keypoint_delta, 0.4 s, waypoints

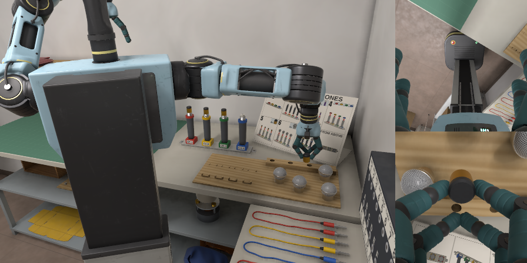R 385 544 967, 5 100 0, -93 4 37, 18, tips 19 -17 130, 19 18 131, -19 4 126, -19 -6 127. L -342 103 1158, 0 100 0, 99 0 14, 112, tips 19 66 131, 19 -66 131, -19 -66 131, -19 66 131. Base. Camera 1441, -3 40 91, 100 6 0

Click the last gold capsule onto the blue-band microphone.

R401443622505497514530499495t500520491i500469483m500484490r500517490 L500500500500499500500500500
